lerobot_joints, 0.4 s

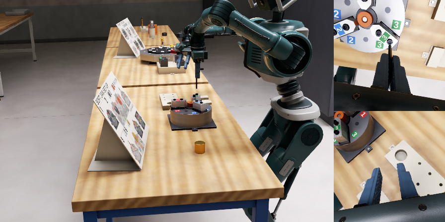R joints 103 91 -101 119 -66 60 -37, 402 -302 199, 31 55 -77, 86 -50 -1, 26. L joints 123 -3 -111 94 124 -69 80, 359 -85 203, 0 1 -100, -6 -100 -1, 6. Torso joints 373. Base. Camera 671 1836 692, -8 -94 -32, -100 9 -2
{"right_j1.pos": 103.2, "right_j2.pos": 91.4, "right_j3.pos": -100.6, "right_j4.pos": 119.3, "right_j5.pos": -65.9, "right_j6.pos": 60.0, "right_j7.pos": -37.3, "right_grip.pos": 24, "left_j1.pos": 123.4, "left_j2.pos": -3.3, "left_j3.pos": -111.5, "left_j4.pos": 93.9, "left_j5.pos": 124.3, "left_j6.pos": -68.5, "left_j7.pos": 80.4, "left_grip.pos": 5, "t1.pos": 372.7, "forward.pos": 0.0, "left.pos": 0.0, "turn_left.pos": 0.0}

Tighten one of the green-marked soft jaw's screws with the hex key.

{"right_j1.pos": 103.3, "right_j2.pos": 91.3, "right_j3.pos": -100.6, "right_j4.pos": 119.3, "right_j5.pos": -65.9, "right_j6.pos": 60.0, "right_j7.pos": -37.3, "right_grip.pos": 24, "left_j1.pos": 130.3, "left_j2.pos": -7.1, "left_j3.pos": -118.6, "left_j4.pos": 92.9, "left_j5.pos": 134.7, "left_j6.pos": -62.5, "left_j7.pos": 127.6, "left_grip.pos": 0, "t1.pos": 372.7, "forward.pos": -0.1, "left.pos": 0.1, "turn_left.pos": 0.0}
